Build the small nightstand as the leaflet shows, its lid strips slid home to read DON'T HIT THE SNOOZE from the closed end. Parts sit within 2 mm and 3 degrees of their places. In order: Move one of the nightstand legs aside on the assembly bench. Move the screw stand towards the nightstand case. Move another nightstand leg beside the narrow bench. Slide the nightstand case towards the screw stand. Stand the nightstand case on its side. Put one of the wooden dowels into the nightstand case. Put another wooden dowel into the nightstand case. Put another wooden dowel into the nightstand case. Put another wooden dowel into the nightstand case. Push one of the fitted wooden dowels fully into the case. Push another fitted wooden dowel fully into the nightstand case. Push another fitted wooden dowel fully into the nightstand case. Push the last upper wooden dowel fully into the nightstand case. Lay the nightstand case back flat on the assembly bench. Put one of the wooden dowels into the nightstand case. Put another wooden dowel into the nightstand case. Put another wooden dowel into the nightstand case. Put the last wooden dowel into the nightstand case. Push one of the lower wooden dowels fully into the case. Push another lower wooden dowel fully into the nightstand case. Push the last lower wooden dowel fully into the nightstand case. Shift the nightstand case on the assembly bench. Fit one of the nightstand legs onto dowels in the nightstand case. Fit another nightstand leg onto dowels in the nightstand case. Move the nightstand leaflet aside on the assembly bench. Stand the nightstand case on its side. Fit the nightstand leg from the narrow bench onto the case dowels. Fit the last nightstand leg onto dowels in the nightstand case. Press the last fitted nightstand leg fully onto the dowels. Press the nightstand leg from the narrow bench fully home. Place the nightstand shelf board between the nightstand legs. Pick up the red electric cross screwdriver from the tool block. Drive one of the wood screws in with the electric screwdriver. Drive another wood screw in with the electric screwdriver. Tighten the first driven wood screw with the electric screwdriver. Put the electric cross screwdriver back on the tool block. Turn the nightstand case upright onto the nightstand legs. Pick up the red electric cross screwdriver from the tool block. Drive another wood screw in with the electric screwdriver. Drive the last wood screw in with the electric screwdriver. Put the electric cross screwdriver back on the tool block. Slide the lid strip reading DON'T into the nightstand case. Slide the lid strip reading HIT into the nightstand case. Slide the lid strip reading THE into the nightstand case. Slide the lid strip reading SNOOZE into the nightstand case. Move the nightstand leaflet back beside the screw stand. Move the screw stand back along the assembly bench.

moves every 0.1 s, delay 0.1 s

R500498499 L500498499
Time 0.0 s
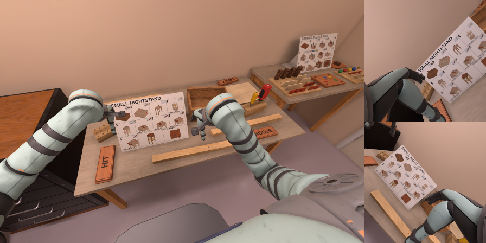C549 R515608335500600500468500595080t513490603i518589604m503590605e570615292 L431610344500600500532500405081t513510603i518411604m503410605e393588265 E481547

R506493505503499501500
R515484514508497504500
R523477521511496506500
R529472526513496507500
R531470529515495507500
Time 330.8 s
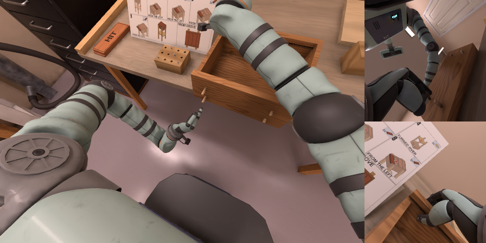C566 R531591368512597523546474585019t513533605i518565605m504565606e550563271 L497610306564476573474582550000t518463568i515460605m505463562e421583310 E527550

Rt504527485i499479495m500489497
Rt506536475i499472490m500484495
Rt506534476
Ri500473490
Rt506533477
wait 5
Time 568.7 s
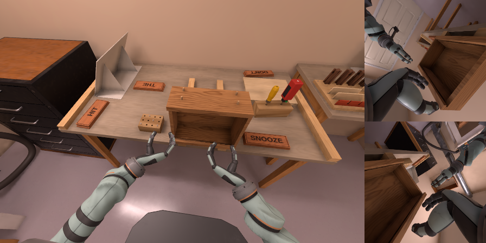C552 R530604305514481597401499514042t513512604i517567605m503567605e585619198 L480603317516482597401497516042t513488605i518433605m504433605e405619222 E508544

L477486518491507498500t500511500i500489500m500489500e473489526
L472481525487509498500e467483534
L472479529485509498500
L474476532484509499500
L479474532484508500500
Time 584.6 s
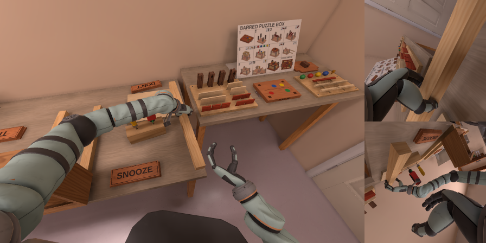C552 R529604304514481597401499515042t513512604i517567605m503567605e585619197 L496636371486591539403495477034t513485604i518439605m503438605e423580307 E508544

L476452508496500503500
L476451508496502502500
L475452508496503501500
L475452507497504500500
L475451507497505499500
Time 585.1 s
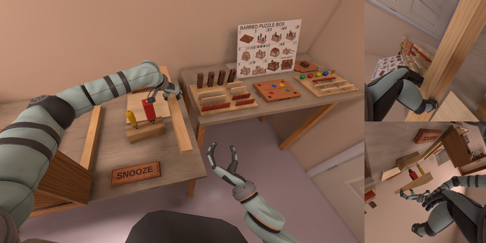C552 R529604304514481597401499515042t513512604i517567605m503567605e585619197 L483612376482593533403489479034t513485604i518439605m503438605e414565309 E508544

L475452507498507498500
L475452507499509498500
L475452507500510497500
L474452507501511496500
L475453507502512496500
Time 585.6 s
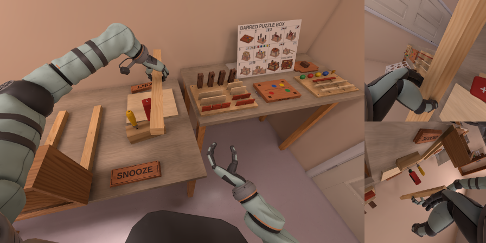C552 R530604304514481597401499515042t513512604i517567605m503567605e585619197 L470588380490594532401492493034t513485604i518438605m503438605e409554309 E508544

L476455506503512496500
L480461505503511496500
L485470503503508497500
L492483501502504498500
hold
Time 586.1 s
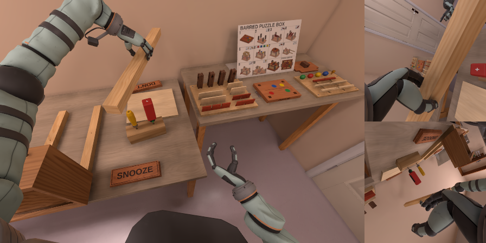C552 R530604304514481597401499515042t513512604i517567605m503567605e585619197 L458567384505593537401500514034t513485604i518439605m503438605e409546309 E508544

hold
L501498498500500501500
hold
B500501501
B496505509
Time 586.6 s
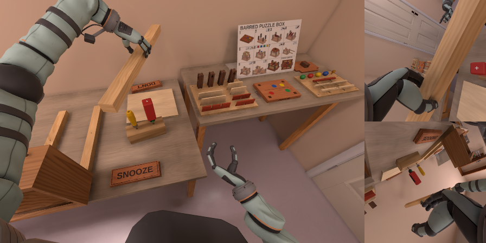C552 R530604304514481597401499515042t513512604i517567605m503567605e585619197 L458566385506592538401500515034t513485604i518439605m503438605e409546309 E508544

B488513525
B480522541
B474529554
B470532562
B468533564
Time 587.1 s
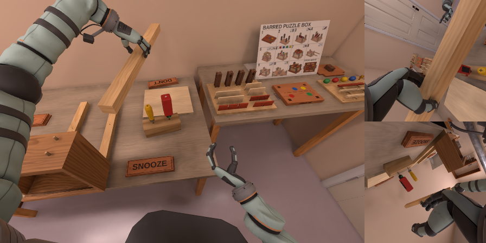C552 R529604304514481597401499514042t513512604i517567605m503567605e583619195 L457566384505592538401499515034t513485604i518439605m503438605e407546308 E508544

B470531560
B475527552
B482520538
B490511521
hold
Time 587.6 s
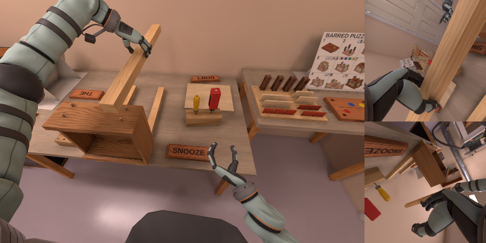C552 R531604305515481597401499515042t513512604i517567605m503567605e587619198 L459566385506592538401500515034t513485604i518439605m503438605e411546310 E508544

hold
hold
hold
hold
hold
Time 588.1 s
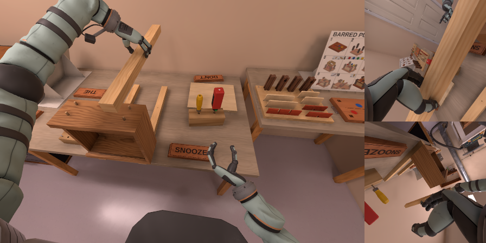C552 R529604304515482597401499515042t513512604i517567605m503567605e584619196 L458566385505592538401500515034t513485604i518439605m503438605e409546309 E508544

hold
hold
hold
hold
Rt504502501i501503500
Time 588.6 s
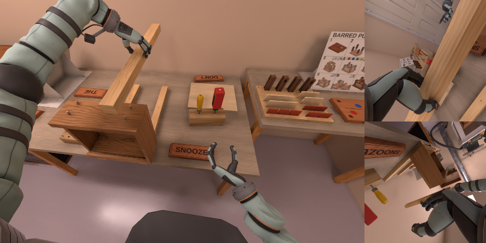C552 R529604304514481597401499515042t513512604i517567605m503567605e585619197 L458566385506592538401500515034t513485604i518439605m503438605e409546309 E508544

Rt524513499i501516499m500510501
Rt541532489i503535491m500530500
Rt540549474i504541483m500547491
Rt518557463i503533481m500548480
Rt494547467i502517488m501531481
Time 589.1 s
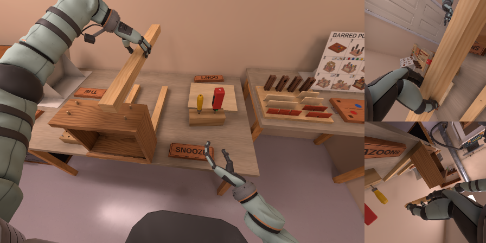C552 R530604304514481597401499515045t553540595i520600598m503597606e585619197 L458566385506592538401500515034t513485604i518439605m503438605e410546309 E508544

Rt486529479i501508493
Rt490511493i499500501m500504497
Rt496496504i495481514m499483512
Rt494482511i492454523m499442517
Rt486470510i494435516m501417490
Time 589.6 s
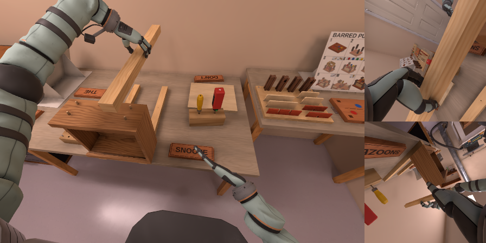C552 R530604304514481597401499515020t549585564i520612590m503624591e585619197 L458566385506592538401500515034t513485604i518439605m503438605e410546309 E508544

Rt476463502i498444505m502434464
Rt476468495i500467497m503468460
Rt485480497
Rt492490498i500496499
Rt497497499
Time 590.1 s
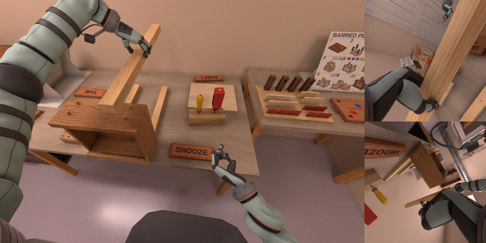C552 R530604304514481597401499515000t522542570i514542605m505537565e585619197 L458566385506592538401500515034t513485604i518439605m503438605e409546309 E508544

R496496505498499502500t497498498 L501498498
R489490517495497506500t499499499 L501499498
R484486528491495508500t499499499 L502501499
R480483532488493509500t499499499 L502501499
R479482532487492510500 L502501498
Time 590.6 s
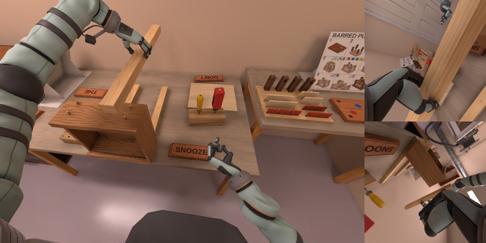C552 R525601312512490599401492511000t518538568i514541605m505537563e588621211 L458567385506592538401500515034t513485604i518439605m503438605e410546310 E508544

R478481529486492510500 L501501498
R479481525485493508500 L500502497
R479482522484493507500 L500502497
R479482520484493507500 L501503497
R479482519484493507500 L501503498
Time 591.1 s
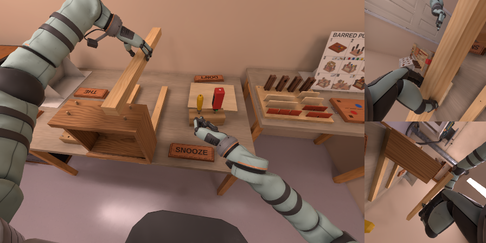C552 R513593328498518598403477502000t517537568i514541605m505537563e590616244 L458569384506592538401500515034t513485604i518439605m503438605e409548309 E508544

R479483517484493506500 L500503498
R479483514484493505500 L500502498
R478483512483493504500 L501502498
R478483510483494503500 L501502498
R478483508483495503500 L501501498
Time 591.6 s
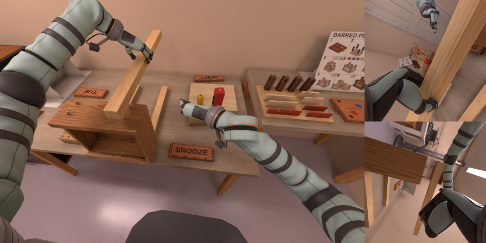C552 R499584338481549585406467498000t517537568i514541605m505537563e585600272 L459573384506592538401500515034t513485604i518439605m503438605e408550308 E508544

R478483507482494503500e485473531 L501501497
R478483505482494502500 L501501497
R477484503483495501500 L500500498
R476484501483495501500 L501500498
R475484499482495501500 L501500497
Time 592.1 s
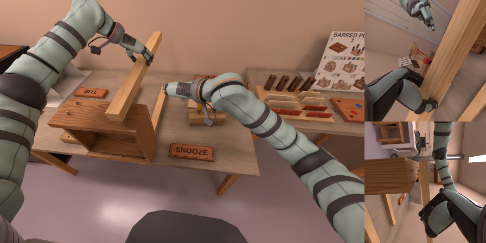C552 R487578341473571565407463501000t517537568i514541605m505537563e579588284 L458574384506592538401500515034t513485604i518439605m503438605e408551308 E508544

R475484497482496501500 L501499497
R475484495483496500500 L501499498
R474484494483496500500 L501499498
R473484492482496500500 L501499498
R471485490482496500500 L501499498
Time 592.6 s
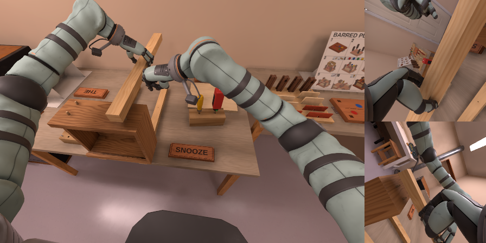C552 R472571339468588535407464506000t517537568i514541605m505537563e566572294 L459576384506592538401500515034t513485604i518439605m503438605e408552308 E508544

R470485488483496500500e470473507 L501499498
R471486487484497500500e473473505 L501499498
R475487487485497500500 L501499497t502467489i499524492m501512497
R480490488489498500500 L501499497
R486492491493499500500 L501498498
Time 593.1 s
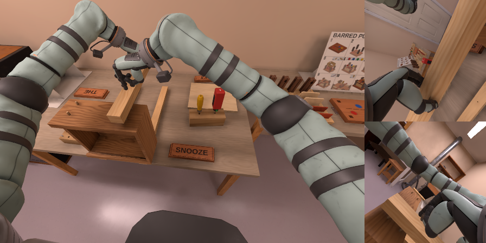C552 R455564332467595500406468511000t517537568i514541605m505537563e549557298 L459577384506592538401500515034t513485604i518439605m504438605e408552308 E508544

R493495494496499500500 L501498498
hold
R501498498500500501500
hold
R501498498 L501497498
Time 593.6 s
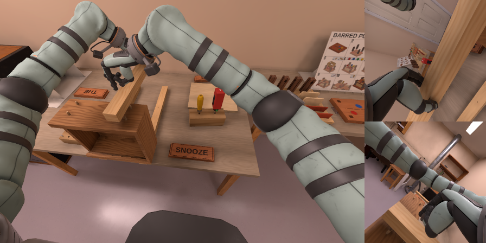C552 R452562330467594495406468512000t517537568i514541605m505537563e547556298 L459578384506592538401500515034t512485604i519439605m505438605e408553308 E508544

hold
hold
R502497497 L502497497
hold
Lt504467488
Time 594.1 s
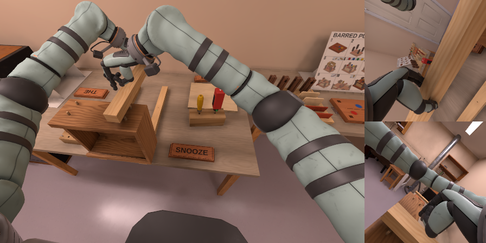C552 R452562330467594495406468512000t517537568i514541605m505537563e547556298 L459578384506592538401500515034t512485604i519439605m505438605e408553308 E508544

hold
hold
R502498499
R502497500
hold
